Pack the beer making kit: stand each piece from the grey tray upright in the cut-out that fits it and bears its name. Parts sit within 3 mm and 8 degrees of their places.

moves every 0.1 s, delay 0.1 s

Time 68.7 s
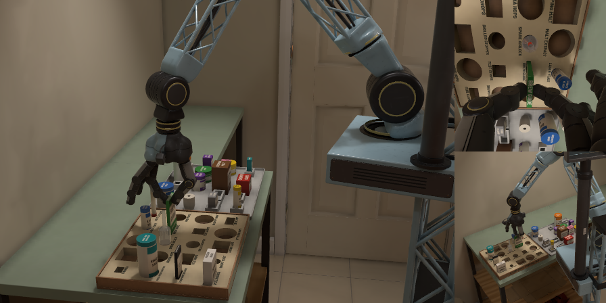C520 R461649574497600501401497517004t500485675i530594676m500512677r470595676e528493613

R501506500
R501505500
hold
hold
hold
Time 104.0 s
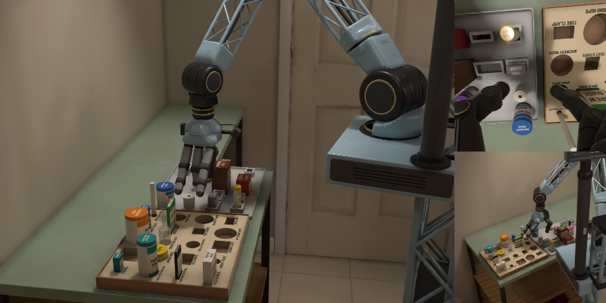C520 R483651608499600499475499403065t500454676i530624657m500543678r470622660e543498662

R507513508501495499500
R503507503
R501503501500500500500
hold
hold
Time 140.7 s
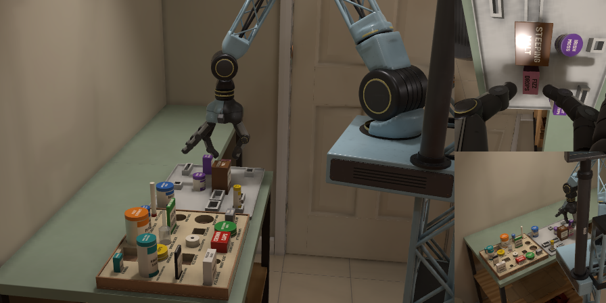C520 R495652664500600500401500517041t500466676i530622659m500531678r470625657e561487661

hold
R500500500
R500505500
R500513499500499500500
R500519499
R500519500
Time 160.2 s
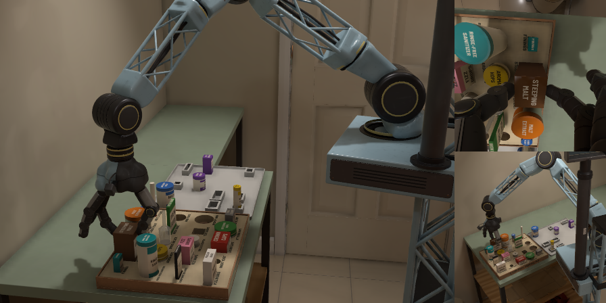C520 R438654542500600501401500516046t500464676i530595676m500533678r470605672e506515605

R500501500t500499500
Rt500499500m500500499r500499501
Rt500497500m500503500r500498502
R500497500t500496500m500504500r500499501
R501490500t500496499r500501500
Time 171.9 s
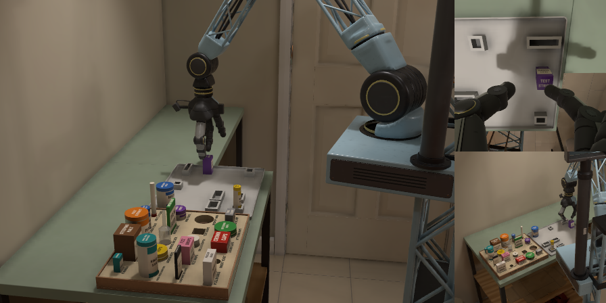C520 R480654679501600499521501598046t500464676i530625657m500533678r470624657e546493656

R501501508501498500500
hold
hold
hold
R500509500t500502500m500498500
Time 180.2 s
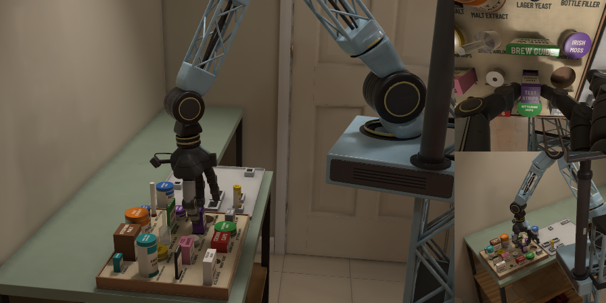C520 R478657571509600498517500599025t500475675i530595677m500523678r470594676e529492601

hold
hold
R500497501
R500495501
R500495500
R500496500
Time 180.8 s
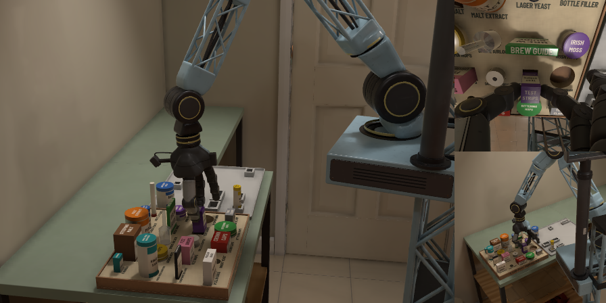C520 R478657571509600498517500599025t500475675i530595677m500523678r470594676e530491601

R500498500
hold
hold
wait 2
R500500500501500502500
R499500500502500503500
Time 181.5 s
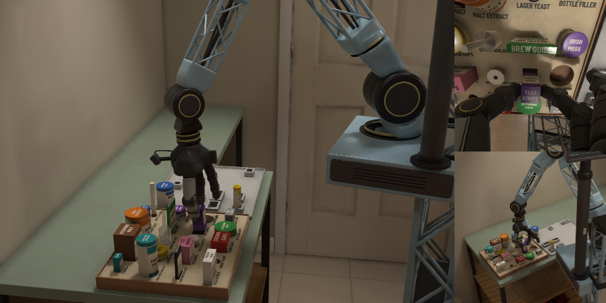C520 R478656571509600498517500599025t500475675i530595677m500523678r470594676e531491601

R500500499503500504500
R500501499502499503500
R500503500
R501504501501500501500
R501505501
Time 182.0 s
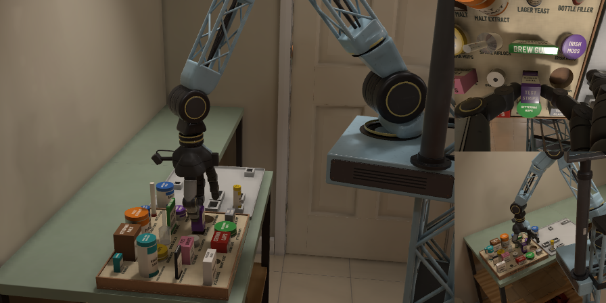C520 R478656571504600501516498599025t500475675i530595677m500523678r470594676e532490597

R502505499
R501506500
R500506500
R501499500
hold
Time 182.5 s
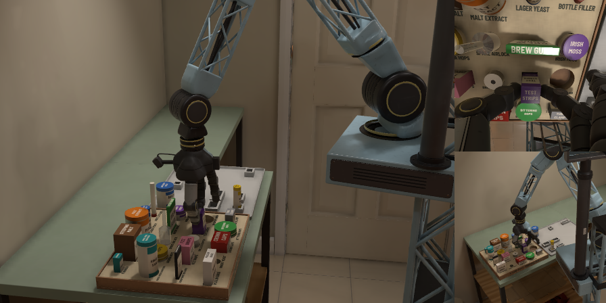C520 R478658571503600502517497599024t500476675i530595677m500523678r470594676e531491596

hold
hold
hold
hold
R500497500
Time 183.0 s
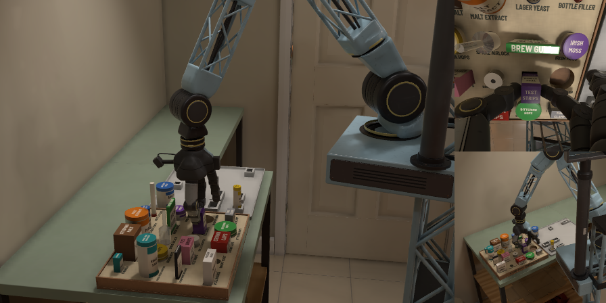C520 R478658571503600502517497599025t500476675i530595677m500523678r470594676e531491596

R500495500
R500496500501500503500
R500499499501500506500
R501500499501500505500
hold
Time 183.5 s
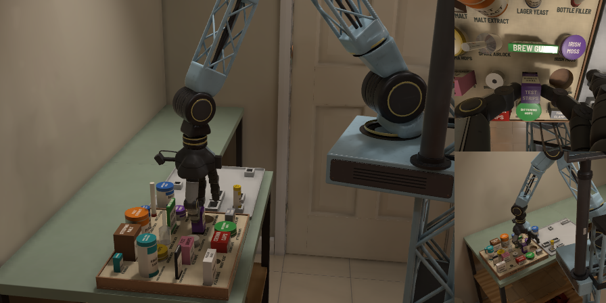C520 R478657571498600503517497599025t500476675i530595677m500523678r470594676e534489594

hold
R499500500
hold
hold
hold
R500501501
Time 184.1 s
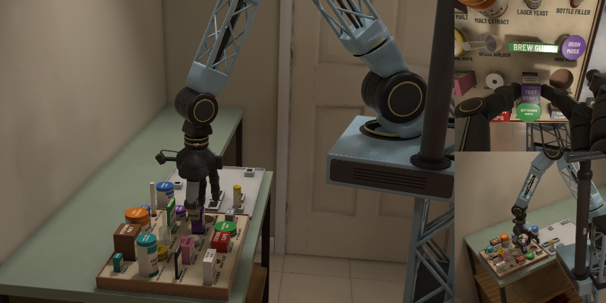C520 R478657571498600503517497599025t500476675i530595677m500523678r470594676e534489593

R500503501
R500505501
R501506500
R501507500
R501506500
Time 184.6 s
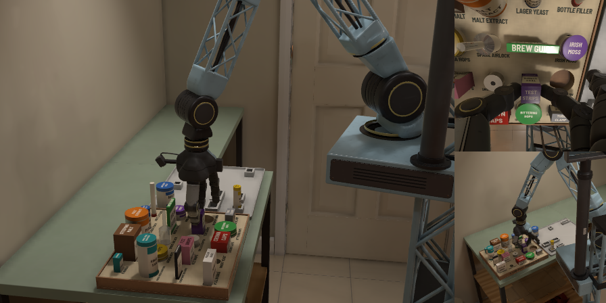C520 R478659571498600503517497599025t500476675i530595677m500523678r470594676e533490593

R500506500
R500506500
R500506500
R500504500
R500502500
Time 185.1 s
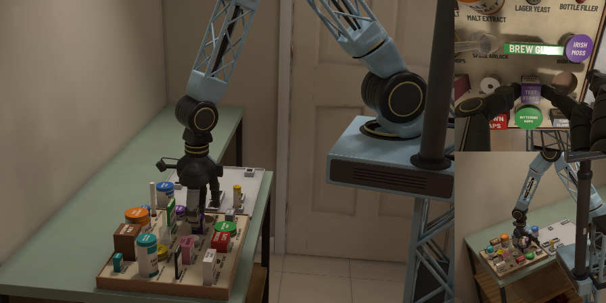C520 R478662571498600503517497599025t500476675i530595677m500523678r470594676e531492592

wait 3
R500500500t500503499m500493498
R500501500t500501500m500499500
Rt500499500m500501500
R500501500
R500501500t500499500m500501500
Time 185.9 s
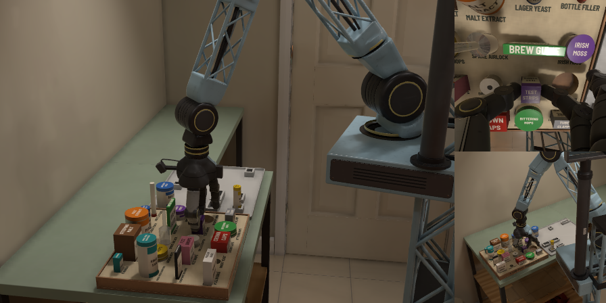C520 R478663571498600503517497599027t500475675i530595677m500525678r470594676e530492591

Rt500499500
Rt500495500i500502499m500505500r500502499
R500498501t500490500i500515491m500508499r500515492
R500491501t500488500i500521488m500511499r500517491
R499482504500498500500t500487500i500520487m500512500r500517490
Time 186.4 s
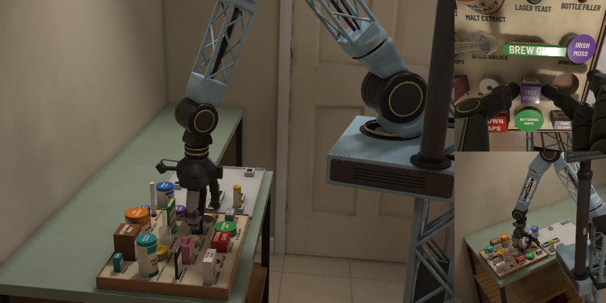C520 R478663571498600503517497599036t500470675i530598675m500529678r470598675e530492591

R493470513499494500500i500515489r500515489
R486463525499488500500i500506495r500513490
R480470538499483499500i500504496r500510492
R477482545499480499500i500505496e500499544
R473495550499477499500i500505496r500503498e491507546
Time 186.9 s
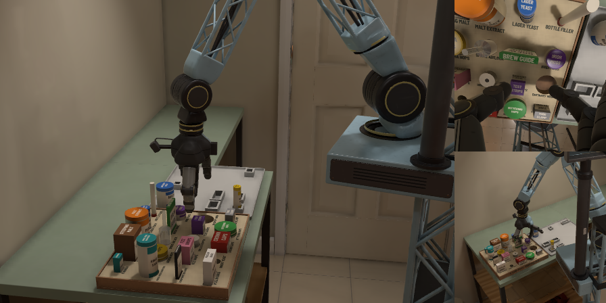C520 R473650580497600502502498600060t500458675i530618663m500541678r470622659e537486602

R470502554499475499500i500505496e486512547
R470506555499475499500i500505496e484517545
R471508554500476499500i500504497e485519545
R475507548500478499500e487518539
R479506540500481499500
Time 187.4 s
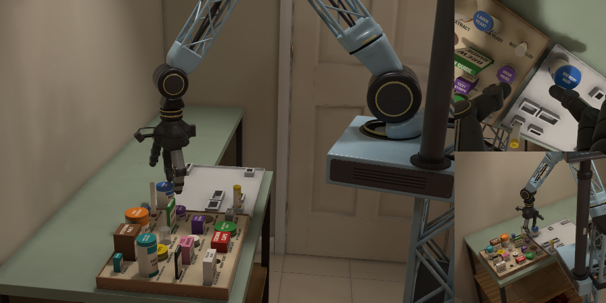C520 R459650605499600500462499592060t500457675i530623659m500541678r470625657e531492625

R484504528500487500500
R490503518500492500500
R496501509500496500500
hold
hold
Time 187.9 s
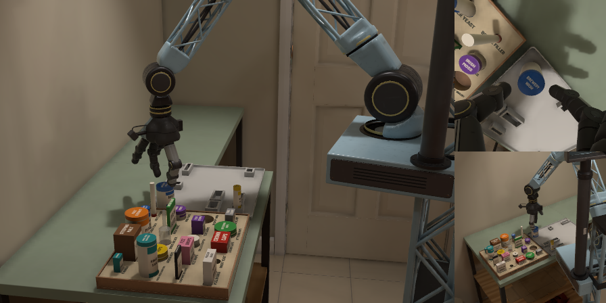C520 R452652619500600500442501582060t500457675i530625657m500541678r470625657e528497636

hold
R500500500
hold
R500506500
R499515499500499500500
R499520499
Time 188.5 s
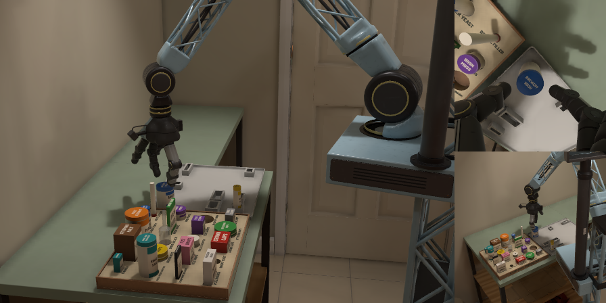C520 R452653619500600500442500582060t500457675i530625657m500541678r470625657e528498636

R500518500
R501511500
hold
hold
hold
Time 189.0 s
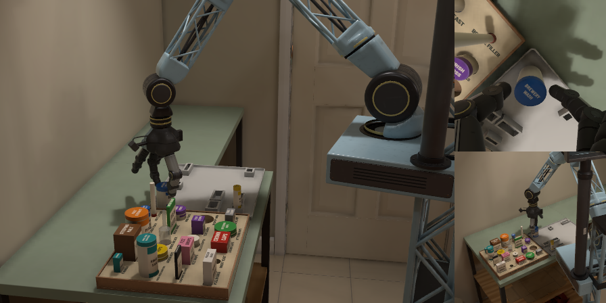C520 R452660619500600500442500581060t500457675i530625657m500541678r470625657e524501636

Rm500499500
Rt500504501m500496500
Rt500507501m500492500
Rt500510500m500490500
Rt500502499i500499501m500496499
Rt500504499i500495504m500493498r500497503
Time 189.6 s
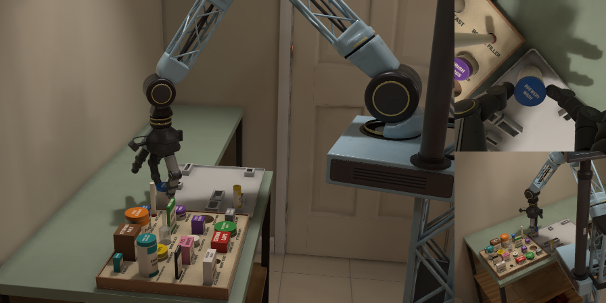C520 R452660618500600500442500581048t500463676i530625657m500534678r470625657e524501635

Rt500507498i500493506m500488497r500493506
R501493499t500508498i500492506m500488497r500491508
R502484498t500509498i500492506m500488497r500492506
R511473489t500509498i500492506m500488497r500492506
R523465477i500492505r500493505
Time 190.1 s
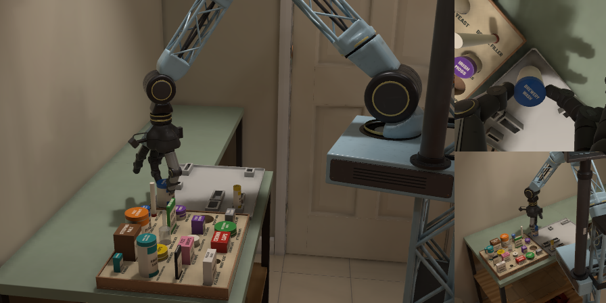C520 R452657618500600500442500581046t500464675i530616664m500533677r470616664e525500635

R535466463i500492505r500497502e533469480
R542473455i500492505e532471476
R545486453i500492505e526477474
R545495453i500492505e520483474
R538508460i500492504e508492478
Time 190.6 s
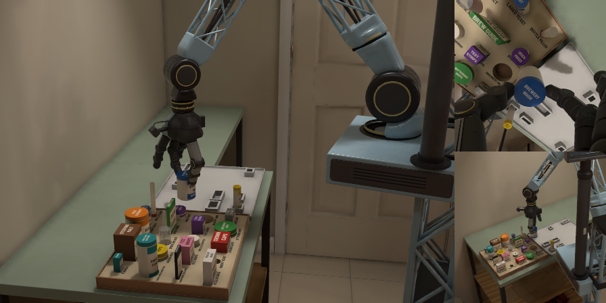C520 R471644599499600500442500581046t500464675i530603672m500533677r470605672e540486625

R528519471e496501483
R516522484e488506490
R507517493i500497501e488507495
R502509498500501500500e492504499
R500505500e496503500
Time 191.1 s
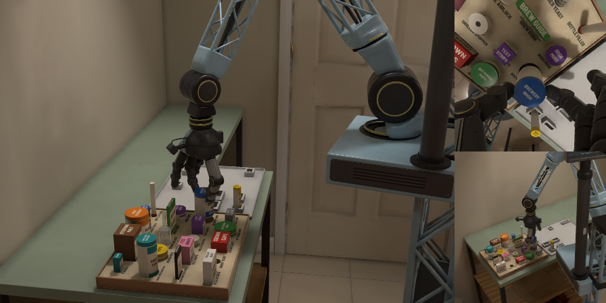C520 R481651588500600500442500581046t500464675i530595676m500533677r470605672e539485617

hold
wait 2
R500500500
R500502499
R500504499
R500505499
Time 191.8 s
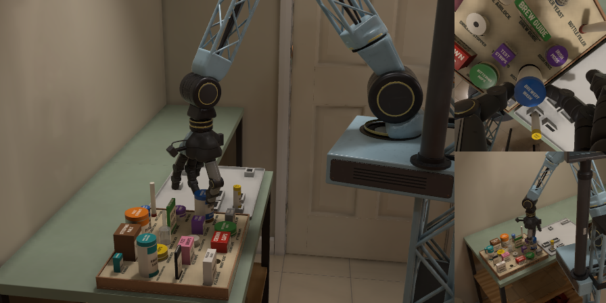C520 R481652588500600500442500582046t500464675i530594676m500533677r470605672e538486616

R501506500
R501506500
R500506500
R500505500
R500505501
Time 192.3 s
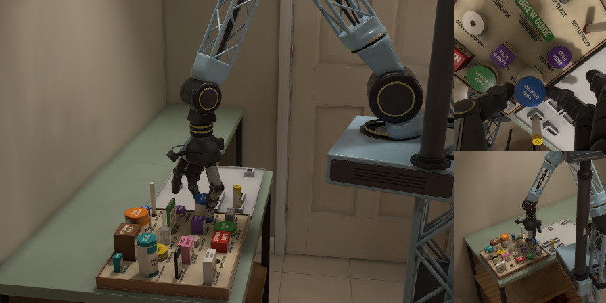C520 R481656587500600500442500582046t500464675i530594676m500533677r470605672e535488616

R500506501
R500506500
R500505500
hold
R500501500
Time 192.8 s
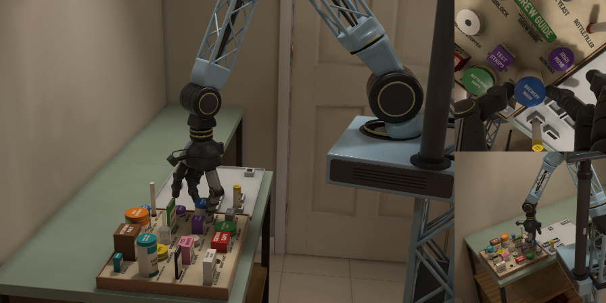C520 R481658588500600500442500582046t500464675i530594676m500533677r470605672e533490615

hold
hold
Rm500489498
R500500500t500504499m500495499r500501499
R500501500t500499500m500500499r500501500
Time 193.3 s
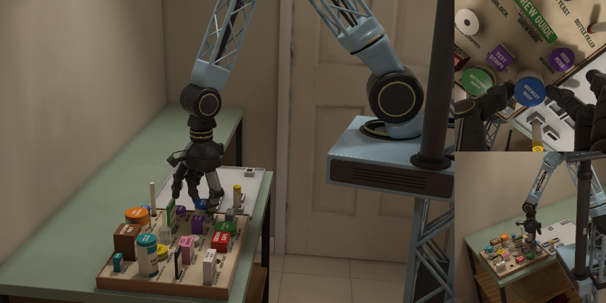C520 R481659588500600500442500582046t500464675i530594676m500533678r470605672e533490615

Rm500500499
R500501500t500499500m500501500r500502499
Rt500499500
Rt500498500i500502499m500502500r500501500
R501497500t500496500m500504500r500501499
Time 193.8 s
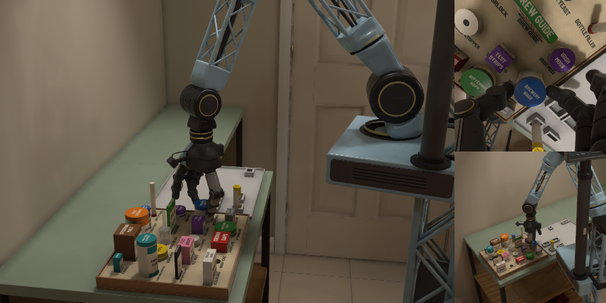C520 R481660587500600500442500582049t500462675i530594676m500535678r470606672e532490615

R501489501m500503500
R502480502i500513493r500508495
R510467510i500517491m500501500r500511493
R521461521i500521487r500517487
R534473534i500517488r500511492
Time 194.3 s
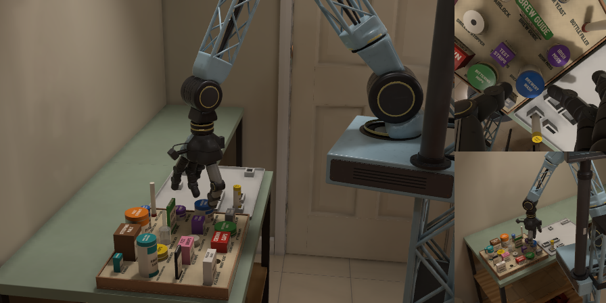C520 R483652589500600500442500582056t500459675i530606671m500538678r470608670e539486616

R542495542i500512491r500509493
R540510540m500501500r500507494e520493518
R534511533i500503497e512496516
R524508523i500501499r500503497e507498510
R514505514r500504496
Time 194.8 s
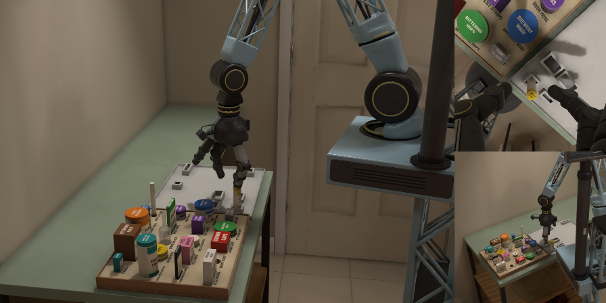C520 R500648606499600500442500582057t500459675i530624658m500539678r470621660e554478624

R506502506
hold
R500500501r500505496
hold
Rr500503497
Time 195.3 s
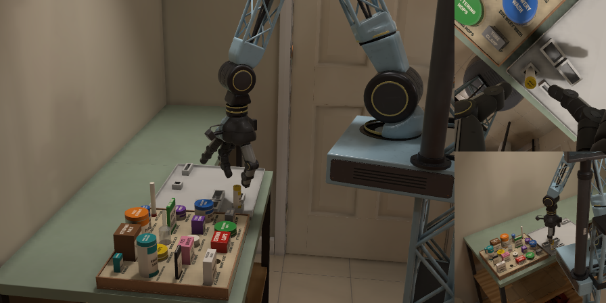C520 R504649610500600500442500582057t500459675i530625657m500539678r470622659e556478625

R500504500t500503500m500497500
R500513500500499500500t500506500m500494500
R500519499t500510500m500491500
R500519499t500507501m500494501
R500513500t500503500i500498501m500496500r500498502
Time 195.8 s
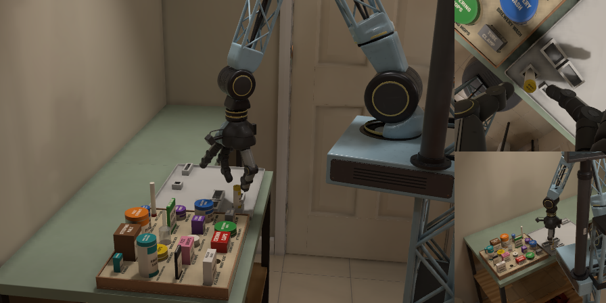C520 R504654610500600500442500581047t500463675i530625657m500534678r470625657e551480625

Ri500500499m500500501r500500501
Rt500503500i500501499m500497500
Rt500501500m500498500
Rt500505499i500499502m500493498r500498501
Rt500502500i500500501m500497500r500501499
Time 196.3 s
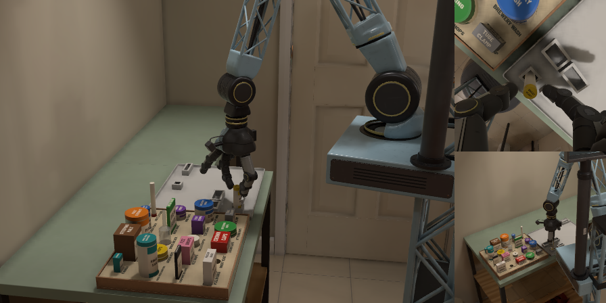C520 R504657610500600500442500581038t500468676i530625656m500530678r470624658e547482624

R500500500i500499501m500498500
Rt500499501m500501501
Rt500503500i500501499m500498500
Rt500507500m500494500
Rt500510500i500503497m500490500
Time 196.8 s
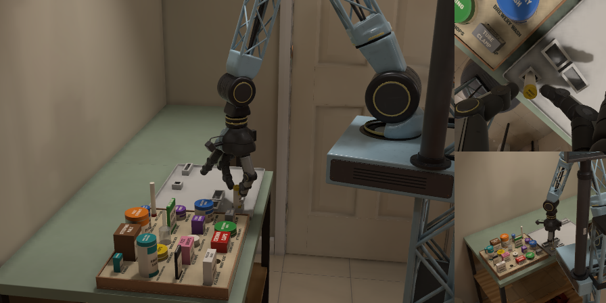C520 R504657610500600500442500581033t500470676i530622660m500527678r470623659e547482624

Rm500494500
Rt500503499i500501499m500495498r500501499
Rt500505498i500499501m500491497r500498502
Rt500507497i500495504m500487495r500493506
R500497500i500492506r500491507
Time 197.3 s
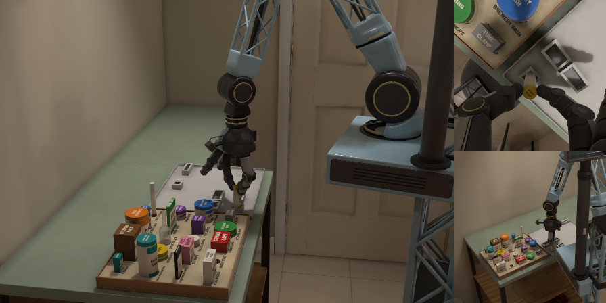C520 R504657610500600500442500581018t500478676i530621660m500519677r470622660e547482624

R500488500t500508497i500491507r500491507
R500474498i500492506r500493505
R499456494i500492505r500493505
R497448482i500496502
R493455462i500497502m500488496
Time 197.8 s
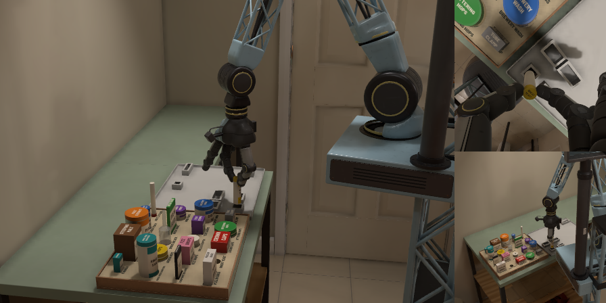C520 R504648609500600500442500581017t500478675i530609669m500518677r470610669e557477624

R490471443i500494503r500499500
R487488432e490502482
R487498430i500496502r500499500
R487503430i500496502r500495503
R487505430i500496502r500493504
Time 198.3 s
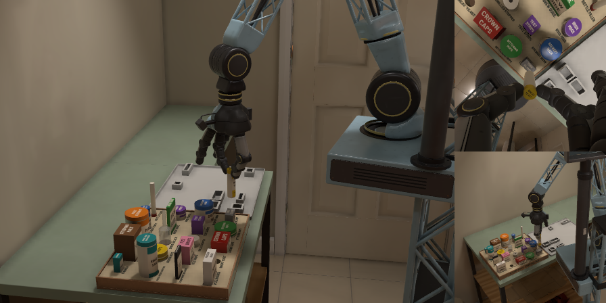C520 R499635583500600501442499581017t500478675i530601674m500518677r470607671e562474614

R488506430
R488509432
R488514434i500497501r500498501
R489519441e466521471
R492524454e468521475
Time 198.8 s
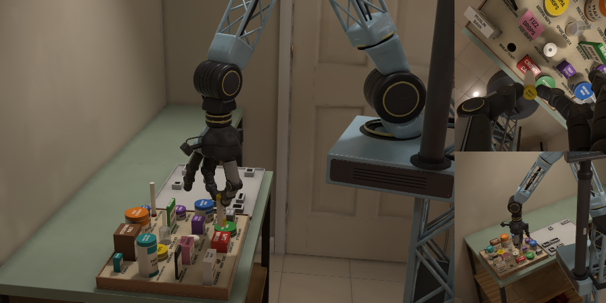C520 R493639548500600501442499581017t500478675i530597676m500518677r470600674e546481599

R495525470
R498520485
R499513494i500499500r500498500
R499506499499501501500
Rr500498501
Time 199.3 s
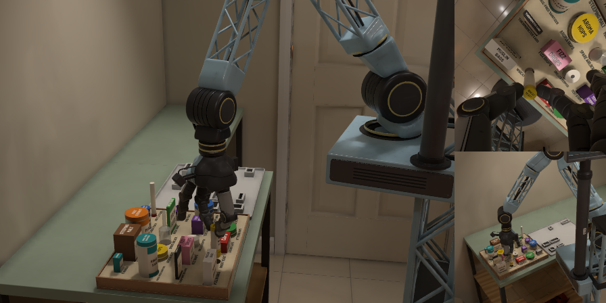C520 R490649534500600500442500581017t500478675i530595676m500518677r470598675e535489590

R500500501r500497501
hold
hold
hold
R500501500
R500503499501500500500
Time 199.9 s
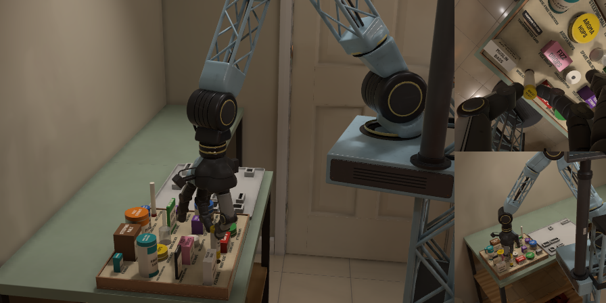C520 R490650534500600500442500582017t500478675i530594676m500518677r470594676e535489590

R500504499502500501500
R500505499
R501505500
R501506501
R501506501
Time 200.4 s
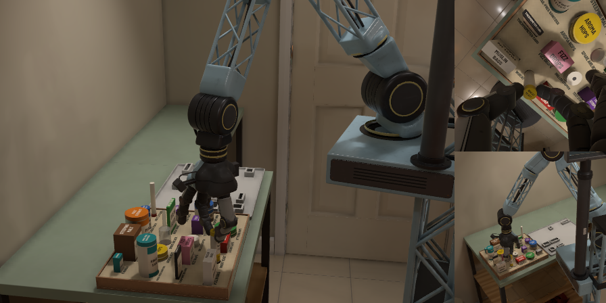C520 R490652534499600502442498582017t500478675i530594676m500518677r470594676e534490587

R500506501
R500506500
R500506500
R500506500
R500505500
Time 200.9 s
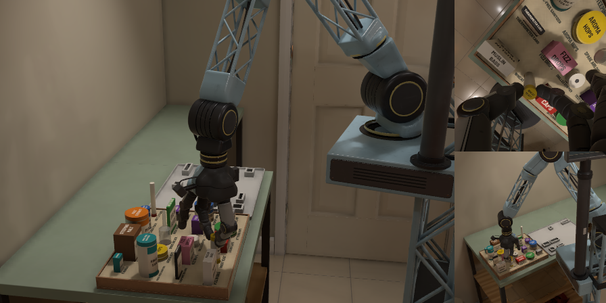C520 R490655534499600502442498582017t500478675i530594676m500518677r470594676e532491586

R500503500
hold
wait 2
R500500500t500505499m500493498
R500501500t500501500m500499500
Rt500499500m500501500
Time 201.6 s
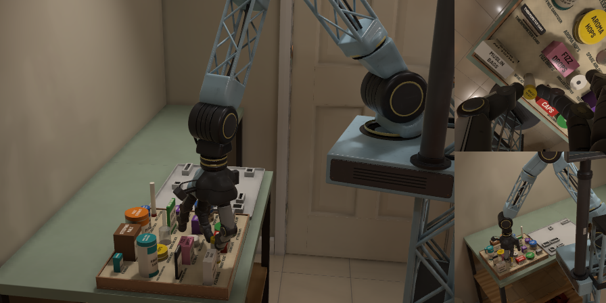C520 R490656534499600502442498582017t500478675i530594676m500518678r470594676e531492585

R500501500
R500501500t500499499m500500499
Rt500499500m500501500
Rt500496500m500503500
R501497501
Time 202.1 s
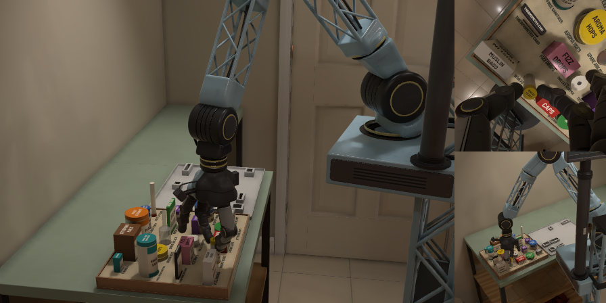C520 R490657534499600502442498582020t500477675i530594676m500520678r470594676e531493585

R501488501t500498500i500506497m500503500r500506497
R500477500t500499500i500516492r500518491
R500459500i500517491m500502500r500520489
R500447500i500519488r500516490e529477522
R500444500i500515489r500514490e531478522
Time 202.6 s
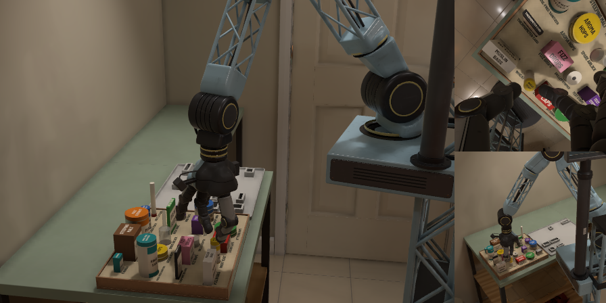C520 R490649534499600502442498582027t500474675i530607670m500524678r470609669e536488588

R500453501500500499500i500512491r500511492e527483516
R500467500i500507494e519488509
R500479499i500504497r500503497
R500490500r500502498
Ri500501499r500503497
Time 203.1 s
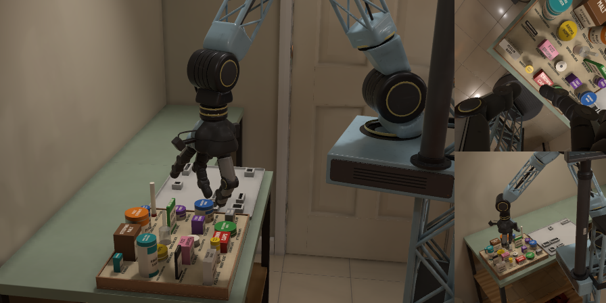C520 R490628534499600502442498582028t500474675i530624658m500525678r470622659e549480595

Rr500504496
hold
Ri500504497r500504496
Ri500503497r500503497
Ri500503497
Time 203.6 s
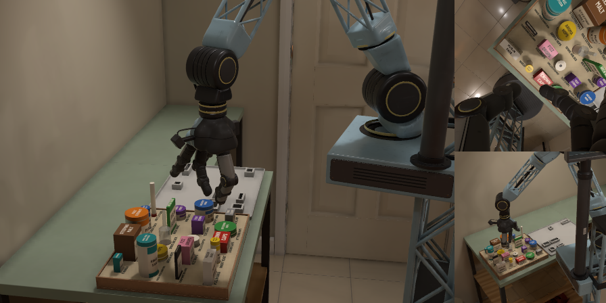C520 R490627534499600502442498582028t500474675i530622660m500525678r470622660e549480595

hold
hold
Rr500503497
hold
hold
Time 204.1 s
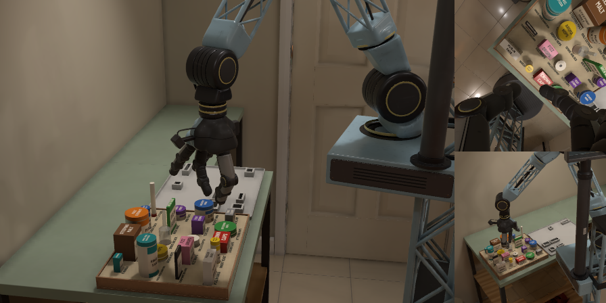C520 R490627534499600502442498582028t500474675i530624657m500525678r470621660e549480595

Rr500503497
hold
hold
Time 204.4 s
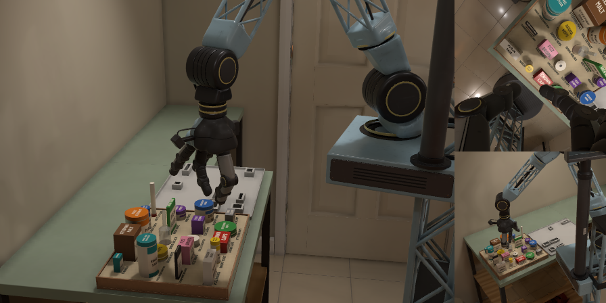C520 R490627534499600502442498582028t500474675i530624657m500525678r470620661e549480595

Rr500503497
hold
Rr500503497
Rr500503497
hold
hold
hold
Rr500506495
hold
hold
Rr500505496
Rr500505496
Rr500505496
Rr500504496
done
